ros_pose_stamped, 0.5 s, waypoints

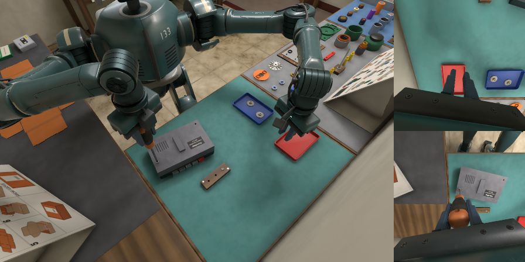R 417 -101 216, -2 -2 -100, -50 87 0, 32. L 513 285 111, -1 0 -100, -100 -7 1, 18. Base. Camera 756 -77 676, -53 18 -83, 39 92 -5
right_pose: {position: {x: 0.4169, y: -0.1008, z: 0.2165}, orientation: {x: 0.257, y: -0.966, z: 0.005, w: 0.013}}
right_gripper: {position: 0.0316}
left_pose: {position: {x: 0.5125, y: 0.2847, z: 0.1114}, orientation: {x: 0.732, y: -0.681, z: -0.006, w: 0.003}}
left_gripper: {position: 0.0179}
base: {forward: 0.0000, left: 0.0000, turn_left: 0.000}

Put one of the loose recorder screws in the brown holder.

right_pose: {position: {x: 0.4066, y: -0.1153, z: 0.2441}, orientation: {x: 0.237, y: -0.971, z: 0.005, w: 0.013}}
right_gripper: {position: 0.0005}
left_pose: {position: {x: 0.5127, y: 0.2843, z: 0.1116}, orientation: {x: 0.732, y: -0.681, z: -0.006, w: 0.003}}
base: {forward: -0.0002, left: 0.0000, turn_left: 0.000}
